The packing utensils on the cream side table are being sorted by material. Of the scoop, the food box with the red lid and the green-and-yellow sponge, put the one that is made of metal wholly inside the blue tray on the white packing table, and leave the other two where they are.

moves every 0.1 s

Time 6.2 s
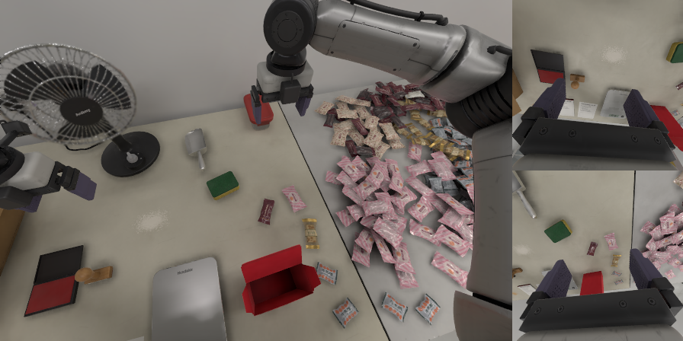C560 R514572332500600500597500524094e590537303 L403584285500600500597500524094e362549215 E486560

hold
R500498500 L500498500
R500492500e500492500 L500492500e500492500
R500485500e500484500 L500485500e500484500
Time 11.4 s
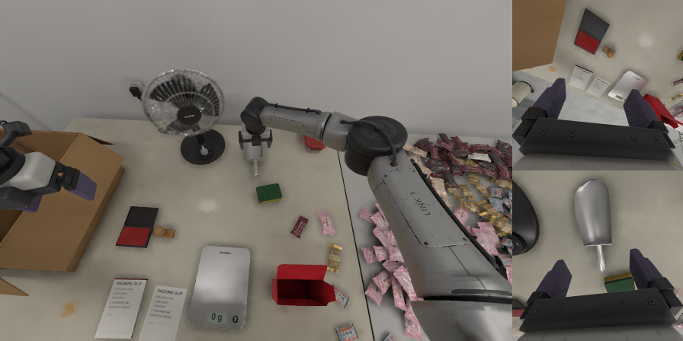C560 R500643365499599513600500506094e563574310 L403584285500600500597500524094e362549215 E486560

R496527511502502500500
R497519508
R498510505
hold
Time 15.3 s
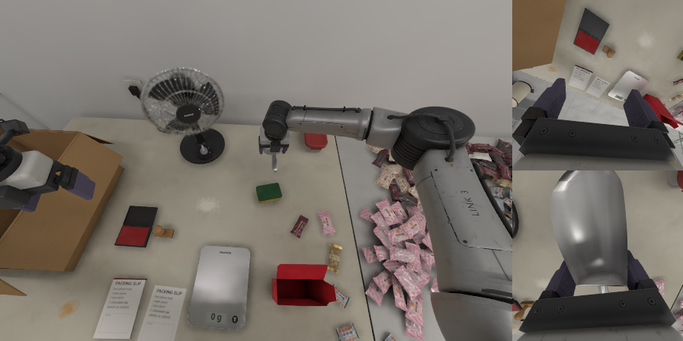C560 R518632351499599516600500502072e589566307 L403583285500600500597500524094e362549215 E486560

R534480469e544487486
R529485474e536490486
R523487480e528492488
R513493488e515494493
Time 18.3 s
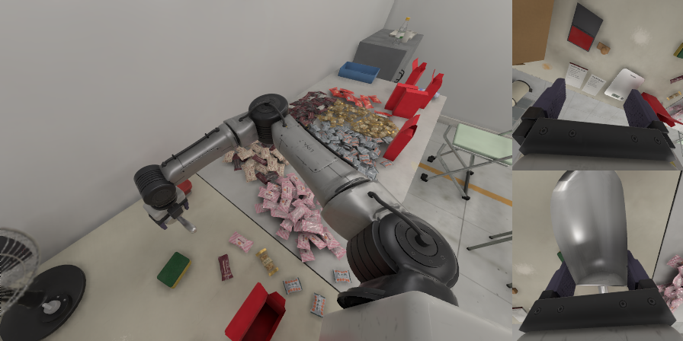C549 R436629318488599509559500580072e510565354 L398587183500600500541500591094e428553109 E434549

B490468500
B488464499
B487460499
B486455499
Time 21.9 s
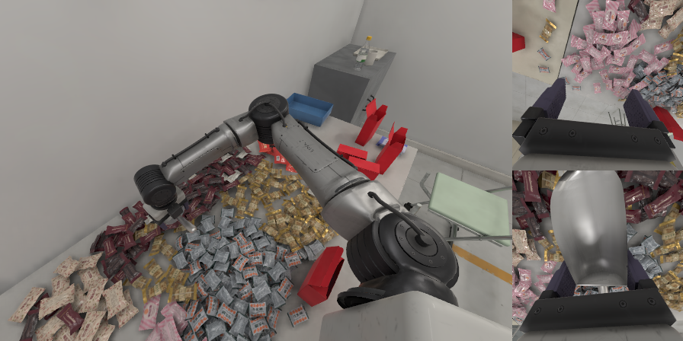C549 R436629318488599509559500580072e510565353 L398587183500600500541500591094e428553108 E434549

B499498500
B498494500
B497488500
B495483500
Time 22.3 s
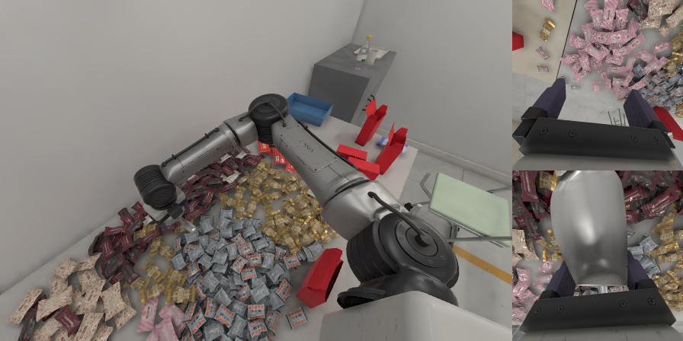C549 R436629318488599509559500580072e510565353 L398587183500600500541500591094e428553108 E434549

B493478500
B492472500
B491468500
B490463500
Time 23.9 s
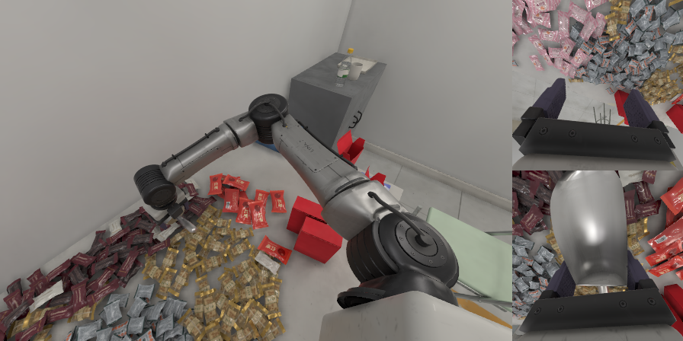C549 R436629318488599509559500580072e508565351 L398587183500600500541500591094e426553105 E434549

B480430501
B480430501
B479430501
B479430501
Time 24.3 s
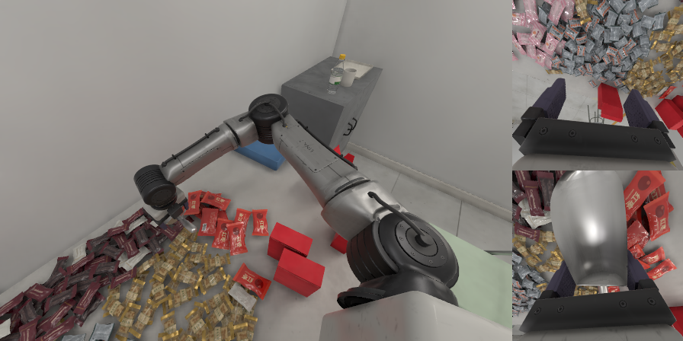C549 R436629318488599509559500580072e508565351 L398587183500600500541500591094e426553105 E434549

B479431501
B480434500
B481436500
B481438501
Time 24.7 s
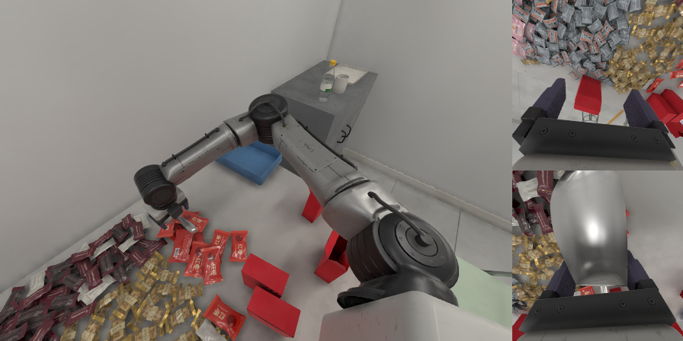C549 R436629318488599509559500580072e508565351 L398587183500600500541500591094e426553106 E434549

B482440501
B483442501
B483445500
B484450500
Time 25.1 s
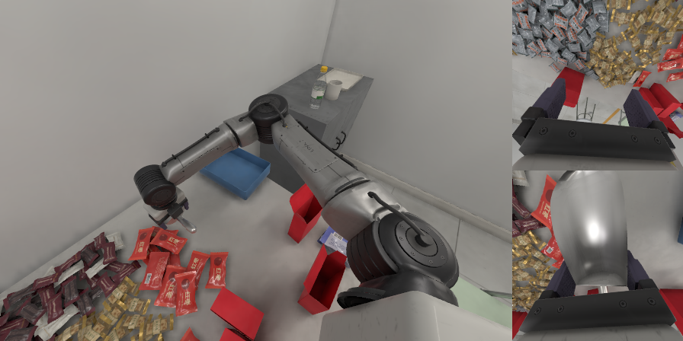C549 R436629318488599509559500580072e508565351 L398587183500600500541500591094e426553106 E434549

B486453501
B488457501
B488462500
B489466500
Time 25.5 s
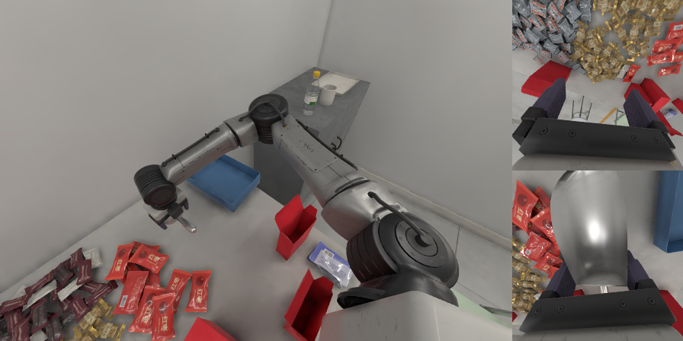C549 R436629318488599509559500580072e509565352 L398587184500600500541500591094e427553107 E434549

B491471501
B493476501
B494480500
B495485500
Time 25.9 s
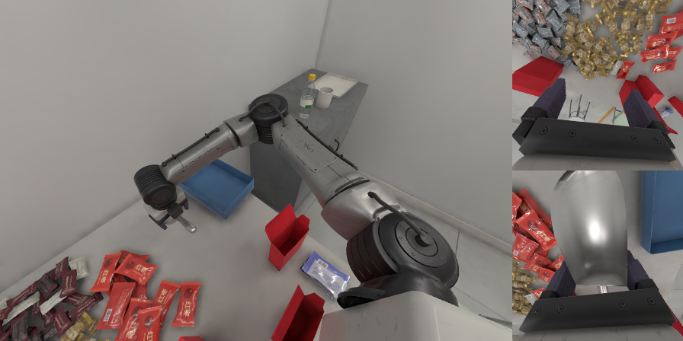C549 R436629318488599509559500580072e510565353 L398587183500600500541500591094e428553108 E434549

B497491500
B499496500
hold
hold
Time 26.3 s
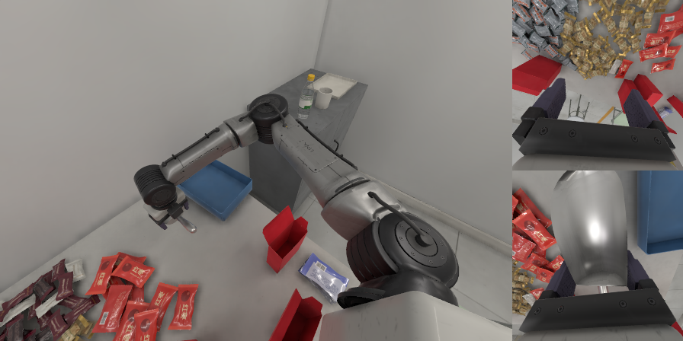C549 R436629318488599509559500580072e510565354 L398587183500600500541500591094e428553108 E434549

hold
hold
hold
hold
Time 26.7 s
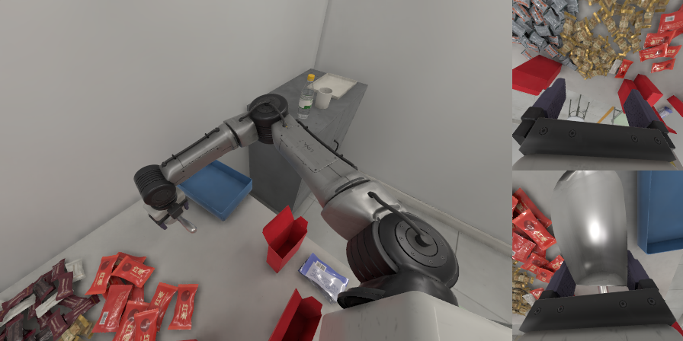C549 R436629318488599509559500580072e510565354 L398587183500600500541500591094e428553108 E434549

hold
R503500510
R506501521
R508501530
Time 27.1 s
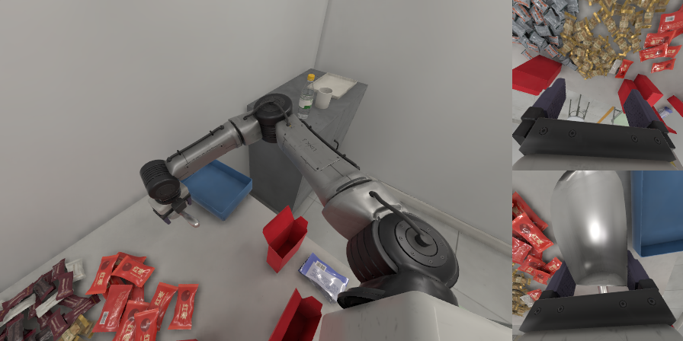C549 R437629322488599509559500580072e513565355 L398587183500600500541500591094e428553108 E434549

R509501536
R511502541
R512502545e523499508
R513502547
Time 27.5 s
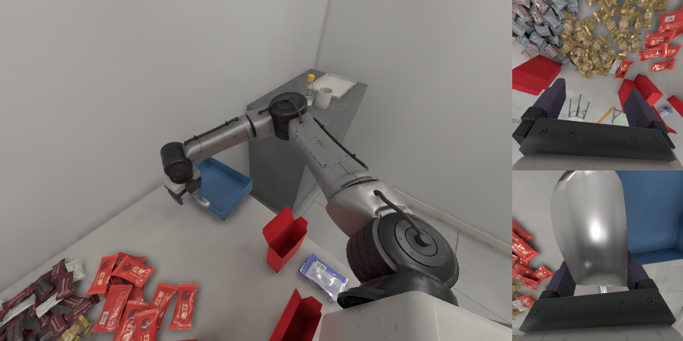C549 R442630340488599509559500580072e523566359 L398587183500600500541500591094e428553108 E434549

R512501549
R513502549
R513503548
R513508547
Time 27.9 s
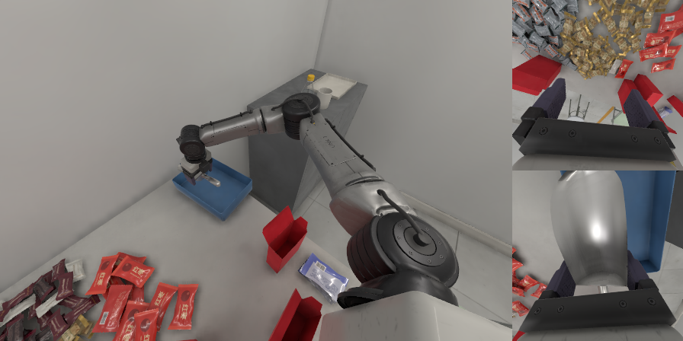C549 R448632364488599509559500581072e533567361 L398588183500600500541500591094e428553108 E434549

R512514544e510504502
R509525536e504506500
R507536528
R504545515
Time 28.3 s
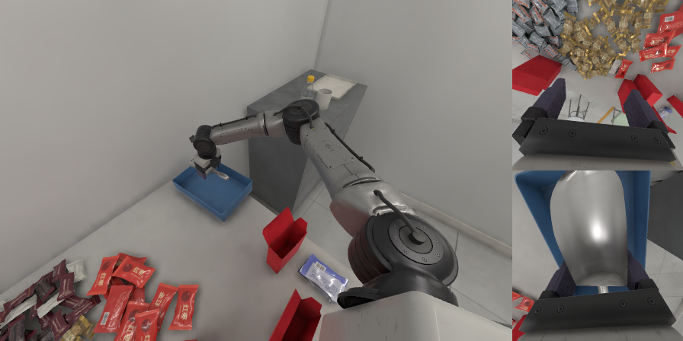C549 R452646379488599509559500580072e534572361 L398589183500600500541500591094e428553108 E434549

R501548505
R500545500
R500540499
R500533499e491513496
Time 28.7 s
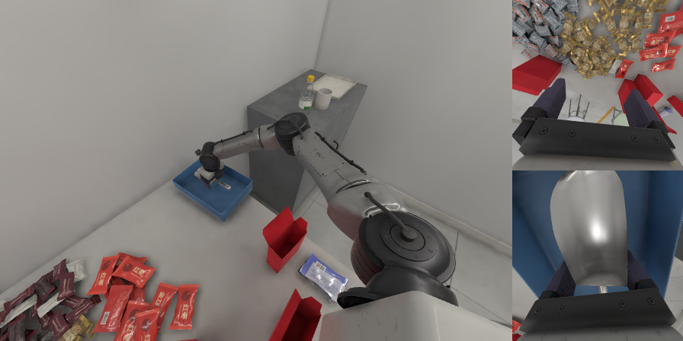C549 R452664379488599509559500580072e530581360 L398588183500600500541500591094e428553108 E434549

R500527500e490511497
R499520500e492509497
R500514500
R500507500
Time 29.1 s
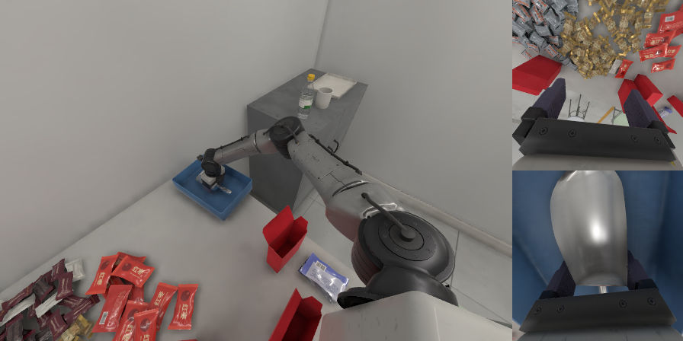C549 R452671379488599509559500580072e527584358 L398587183500600500541500591094e428553108 E434549

R500502500
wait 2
R500500500500500500522
R500499500
hold
R500498500
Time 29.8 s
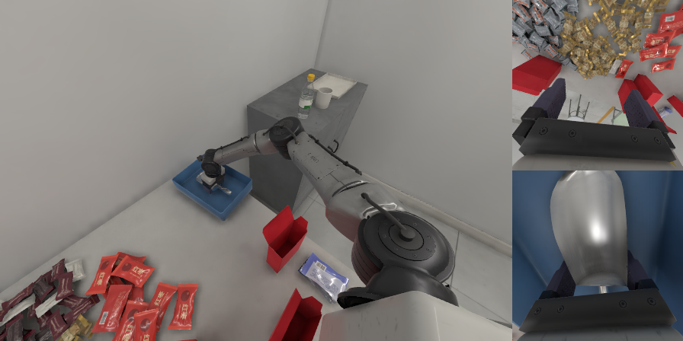C549 R452671379488599509559500580075e526584358 L398587183500600500541500591094e428553108 E434549

R500498500
R500496500
R500487500
R500476500
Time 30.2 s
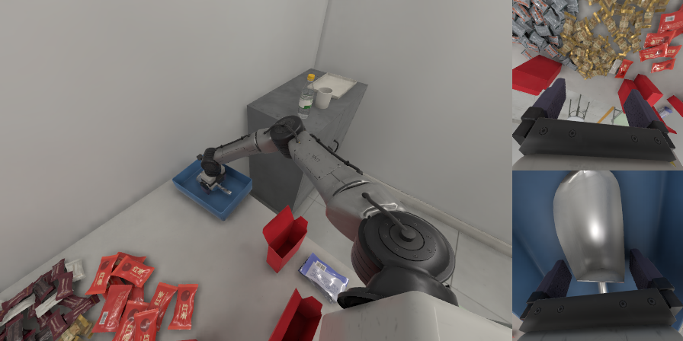C549 R452668379488599509559500580094e528583359 L398587183500600500541500591094e428553108 E434549

R500466501
R500459501
R500453500e512478505
R500450500e512476504
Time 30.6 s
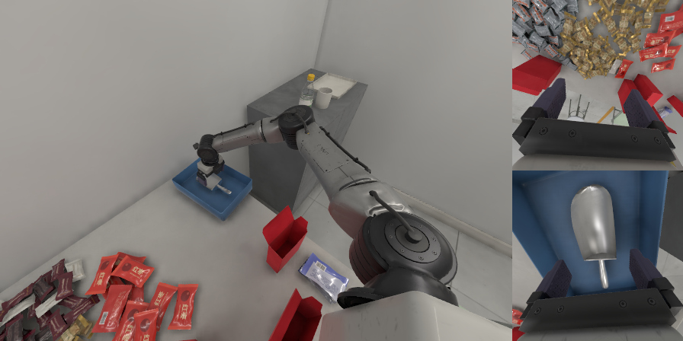C549 R452651379487599509559500580094e533575361 L398587183500600500541500591094e428553108 E434549

R500452500
R500457500
R500464500
R500472500
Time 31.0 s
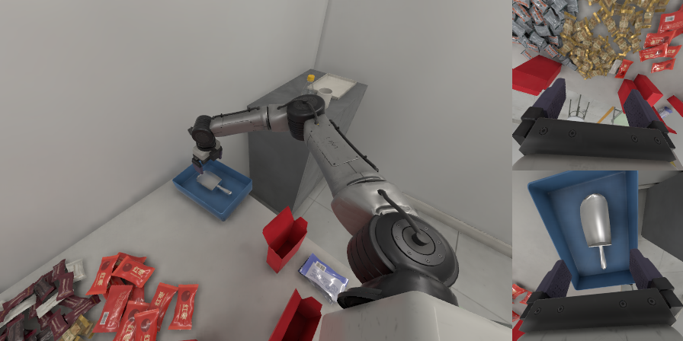C549 R452632379488599509559500580094e537568362 L398588183500600500541500591094e428553108 E434549

R500485500
R500495500
hold
hold
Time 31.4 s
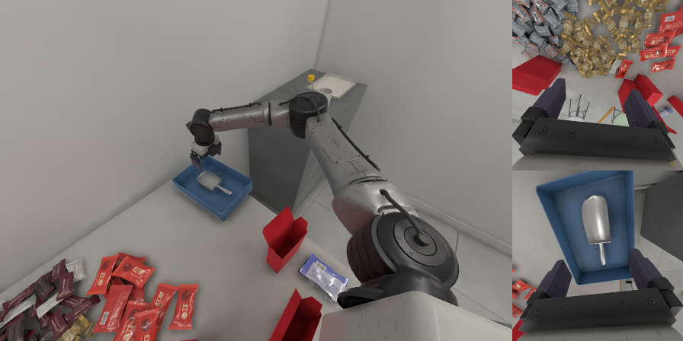C549 R452628379488599509559500580094e537567362 L398588183500600500541500591094e428553108 E434549

hold
hold
hold
hold
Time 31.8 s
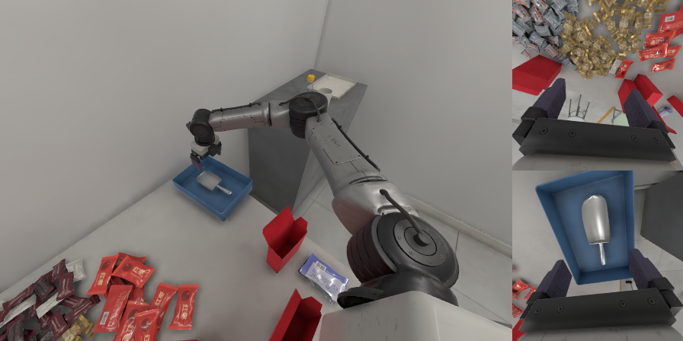C549 R452628379488599509559500580094e537567362 L398588183500600500541500591094e428553108 E434549

hold
hold
hold
hold
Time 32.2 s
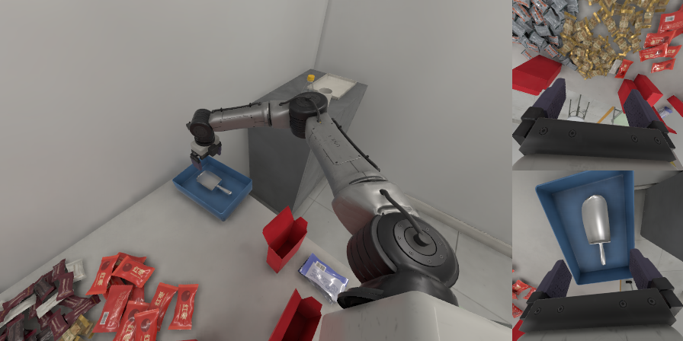C549 R452628379488599509559500580094e537567362 L398588183500600500541500591094e428553108 E434549

done
